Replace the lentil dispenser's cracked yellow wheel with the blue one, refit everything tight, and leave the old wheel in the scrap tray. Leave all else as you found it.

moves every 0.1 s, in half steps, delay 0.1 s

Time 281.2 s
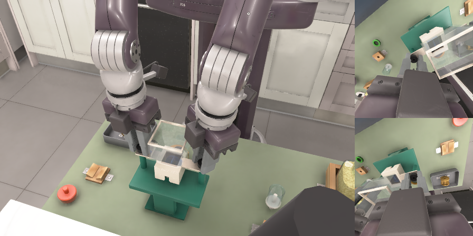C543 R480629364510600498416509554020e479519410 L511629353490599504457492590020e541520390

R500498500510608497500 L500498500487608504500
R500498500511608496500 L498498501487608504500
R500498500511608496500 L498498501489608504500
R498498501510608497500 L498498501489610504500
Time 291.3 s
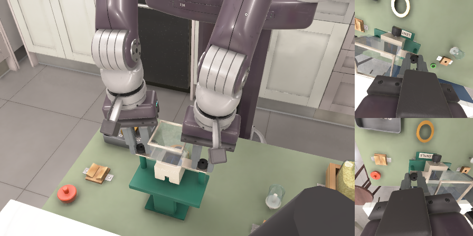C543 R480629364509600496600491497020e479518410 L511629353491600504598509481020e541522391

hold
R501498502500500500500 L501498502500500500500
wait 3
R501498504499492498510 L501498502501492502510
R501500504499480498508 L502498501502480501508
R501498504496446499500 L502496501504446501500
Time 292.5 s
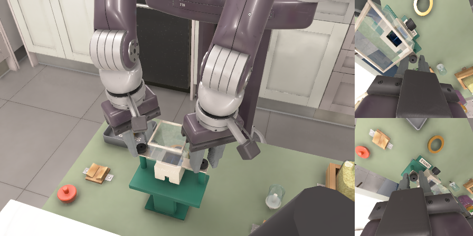C543 R480629364510599497580494560028e479518410 L511629353490599504589508546028e542521391

R501498502489394504500 L501498502511392496500
R501498502489394504500 L501498502511392496500
R501498502490392503500 L501498502511394496500
R501498502490392503500 L501498502511394495500
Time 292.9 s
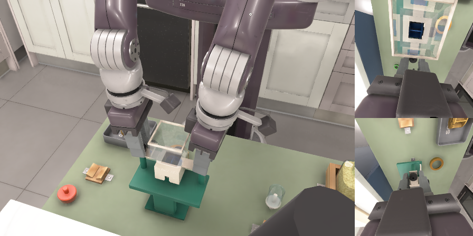C543 R480629364510599497515502599028e479518410 L511629353489599504531500595028e541521391

R500498500489394504500 L501498502511392495500
R500498500489394504500 L501498502511392496500
R501498502489392504500 L501500502511394496500
R502498501490392503500 L501500502511394496500
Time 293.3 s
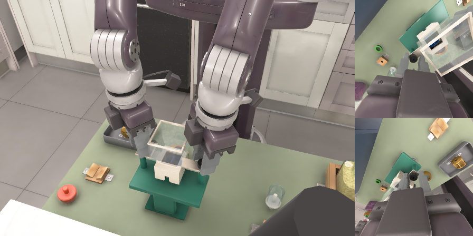C543 R480629364510599497441508580028e479519411 L511629353490599504455492589028e541520391

R501498502490394503500 L501498502511394496500
R501500502489394504500 L500496500510392497500
R501500502489392504500 L501498502511392495500
R501498502489392504500 L501498502511394496500
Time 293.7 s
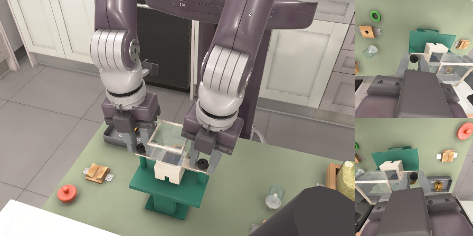C543 R480629364510599496402510514028e479519411 L511629353489599503405489530028e541520390

R501498502489392504500 L501498502511394496500
R501498502489394504500 L501498502511392496500
R501498502489394504500 L501500502511392495500
R501498502489392504500 L501498502509394495500
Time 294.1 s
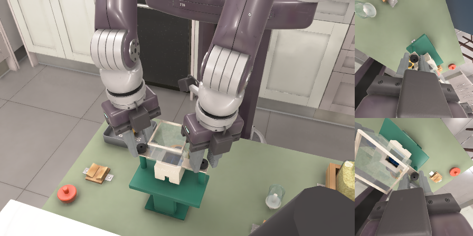C543 R480629364510599496420506440028e479519411 L511629353490599504412493454028e541520390

R501498502489392504500 L501498502510394497500
R501498502489394504500 L501498502510394497500
R500498500489394505500 L502498501511392496500
R500498500489392505500 L501498502511392496500
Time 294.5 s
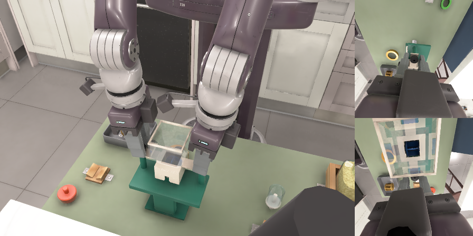C543 R480629364511599496477499403028e479520412 L511629353490599503461499408028e541519390

R501498502489392504500 L501498502511394496500
R501498504490394503500 L501498502511394496500
R501498502490396503500 L501498502511394495500
R501498502490406503500 L501498502509406495500
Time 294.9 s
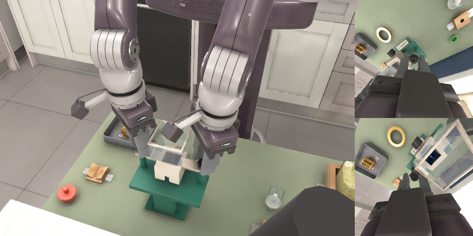C543 R480629364510599497560491420028e479520412 L511629353489599504546509412028e540519389

R501498502490422503500 L500498500508424498500
R501498502494454502500 L500498500504454499500
hold
hold
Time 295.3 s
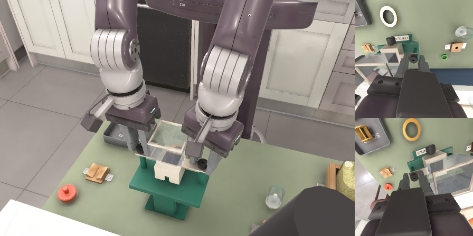C543 R480629364510599496589490456028e479520413 L511629353490599504581511442028e540519389

hold
R501498502500506500472 L501498502498508501472
R501498502502518499500 L501498502498520501500
R501498502506554498500 L502498501494552502500
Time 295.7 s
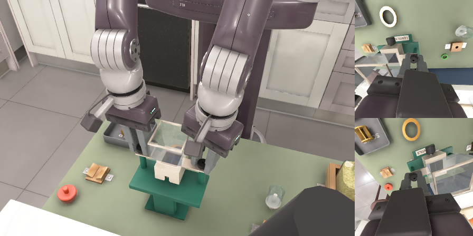C543 R480629364510599496588490453020e480520412 L511629353490599504578510439020e540519389

R501498502510588497500 L501498502490586503500
R501498502510604497500 L501498502489604504500
R499498502510608497500 L501498502489608504500
R499498502511608496500 L501498504489608505500
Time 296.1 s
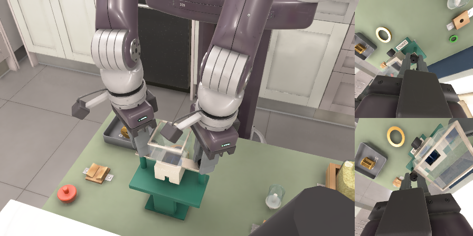C543 R481629364510599496544492410020e480520412 L511629353490599504528507404020e540519389

R499498502511608496500 L501498504489608505500
R499498502511606496500 L501498504489608504500
R499498504511606496500 L501498504487608504500
R499498504513608496500 L501498504487608506500
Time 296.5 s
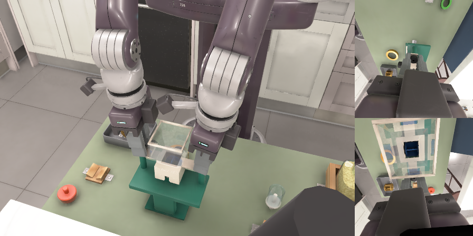C543 R481629363510599495468499405019e480520412 L511629353490599505452499412020e541520389

R499498504513608496500 L501496504487608506500
R499498504513608496500 L502496506487608506500
R500498506513602494500 L502496506487602506500
R500498506511578495500 L502496506491578505500
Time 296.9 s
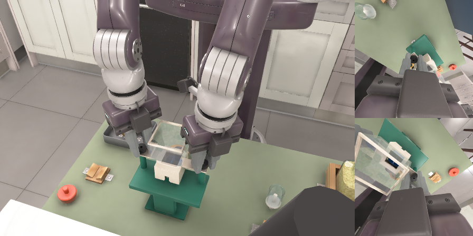C543 R480629363508600495410505456020e480519412 L511629353490599504404492472020e541520390

R500498506509552495500 L502496506495552504500
R500498506507538496500 L502496506497538505500
R502498506505536494500 L502496506497536505500
R502498506505536494500 L502496506497536505500
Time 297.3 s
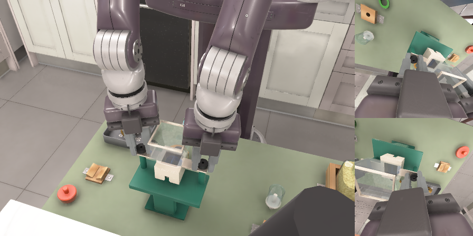C543 R480629363508600496400508494020e480519411 L511629353491599504401490511020e540520390

R502498506505540494500 L502496506497540505500
R502498506508564493500 L504496505495564506500
R502498506510590493500 L504496505492590507500
R502498506510604493500 L504496505491604505500
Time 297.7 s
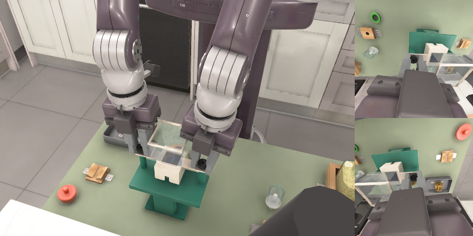C543 R480629363508600496406509534020e480519411 L510629353490599504414490549020e541520390

R502498506510606493500 L504496505491608505500
R504498505511608495500 L504496505489608504500
R504496505511608495500 L504496505489608504500
R504496505511606495500 L504496505489608504500
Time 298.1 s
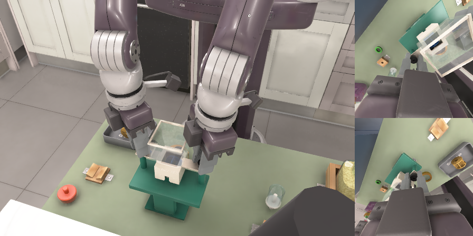C543 R480629363509600497458507591020e479519411 L510629353489599504474493596020e541521390

R503496503511606495500 L506498505489606504500
R503496503511608496500 L506498505489606504500
R503498503511608496500 L505496503489608504500
R502498501513608496500 L505498503487608504500
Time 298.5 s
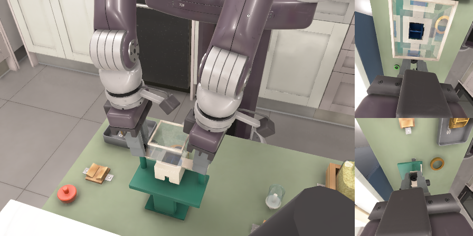C543 R480629364510599496534500594019e479519411 L510629353490599505550500587020e541521391

R502498501513604496500 L505498503487602506500
R502496501510578497500 L503498503489578505500
R502496501507552496500 L503496503493554504500
R502498501498480501500 L502498501502480499500
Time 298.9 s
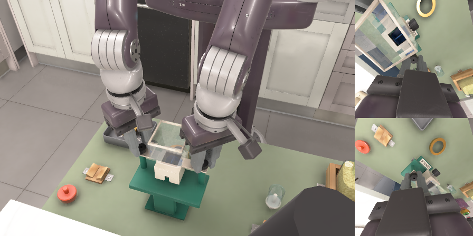C543 R480629364509600496583494555019e479518410 L511629353491599504592507540020e541522391

hold
hold
hold
hold
R502498501502524499500 L502498501498524501500
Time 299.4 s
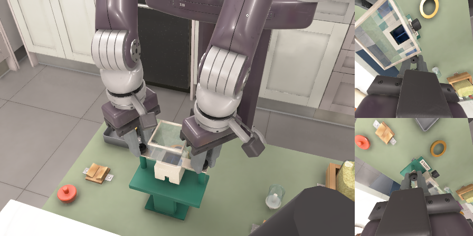C543 R480629364509600496576496565019e479519410 L511629353491599505586506551020e541522391

R502498501503548497500 L502498501496550501500
R502498501505560496500 L502498501493560504500
R501498502507560496500 L502498501493558504500
R501498502507550496500 L502498501493550504500
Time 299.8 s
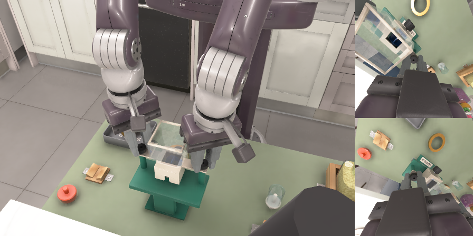C543 R480629364508600495590494542020e480518410 L511629353492600505596506526020e541522391

R501498502505538496500 L502498501495538506500
R501498502503528497500 L501498502497526505500
R500498500503518497500 L501498502497518503500
R500498500502512499500 L501498502499512502500
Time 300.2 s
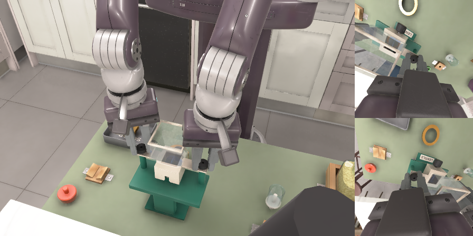C543 R480629364509600496598492516020e480518410 L511629353491599505600509499020e541522391

hold
hold
hold
L501498502497514503500
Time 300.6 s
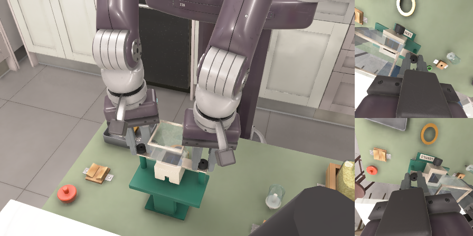C543 R480629364508600496599492512020e480518410 L511629353492599505600509495020e541522391

L501498502497524503500
L501498502497526503500
L501498502497522503500
L500498500499516502500
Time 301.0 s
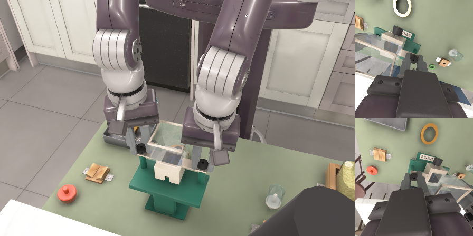C543 R480629364508600496599492511020e480518410 L511629353492600505598509484020e541522391

L500498500499510502500
L500498500499506502500
hold
hold
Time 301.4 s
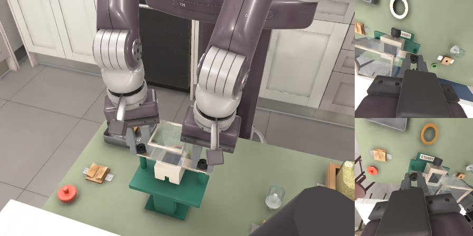C543 R480629364508600496599492511020e480518410 L511629353492600505597509476020e541522391

R501498502499500498510 L501498502499502502510
R502498501499500498509 L502498501499500502509
hold
R501498502 L500496500
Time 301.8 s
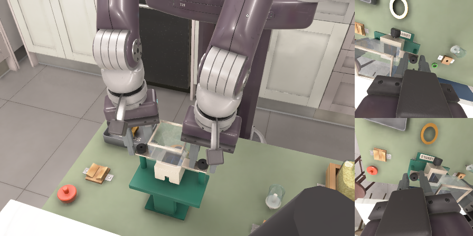C543 R480629364508600496599492511029e480518410 L511629353491599505597510476029e541522391

R501496502 L500494500500502500500
R501490502 L501490502
R499480502 L502482501
R495466504 L504466501
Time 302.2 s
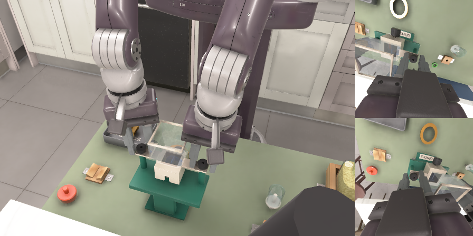C543 R480629364509600496599491511029e480518410 L511629353491599505596510475029e542522391

R491438505 L508438498
R486416509 L514414498
R483402520502500501500 L525402505499500496500
R483402534504500505500 L534404517498500494500
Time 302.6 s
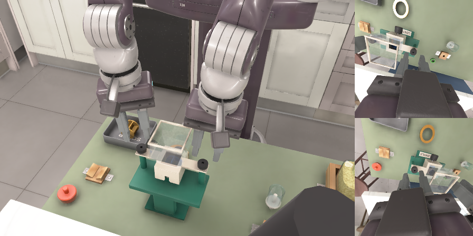C543 R478617364509599495599492511029e479510415 L512617352491599505596510475029e544514394

R486412550505500509500 L543412531495500491500
R488428564505500511500 L550426541494500487500
R490446557505500511500 L543446539496500489500
R494464542505500509500 L530464529500500492500
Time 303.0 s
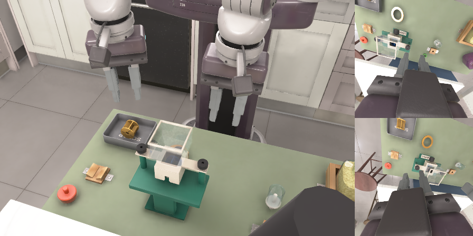C543 R475599374504600497599497511029e480496427 L521599358496600501597504475029e551499404

R498484520 L515482514500500494500
R500496506
R501498502502500499500
hold
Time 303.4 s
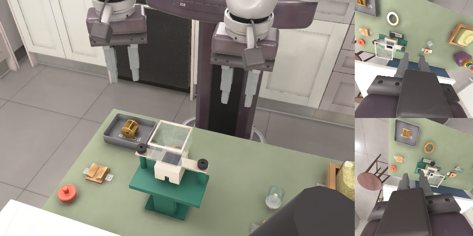C543 R474595379500600499599500511029e481492432 L525594361500600500597500475029e553496409

hold
hold
hold
hold
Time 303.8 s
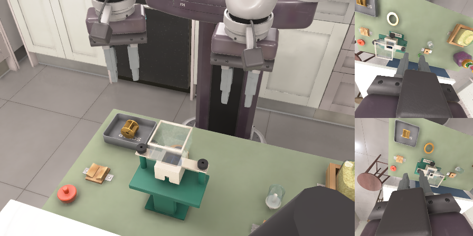C543 R474594379500600500599500511029e481492432 L525594361501600500597500475029e553495409

hold
hold
hold
hold
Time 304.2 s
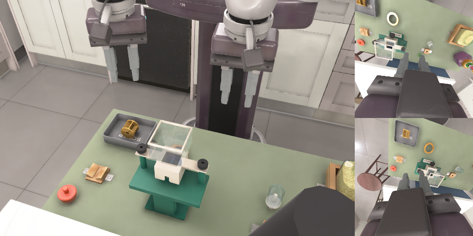C543 R474594379500600500599500511029e481492432 L525594361501600500597499475029e553496409

hold
hold
hold
hold
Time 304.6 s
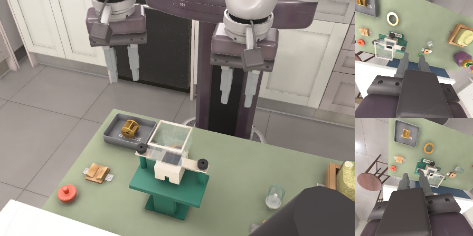C543 R474594379500600500599500511029e481492432 L525594361501600500597499475029e553496409

done
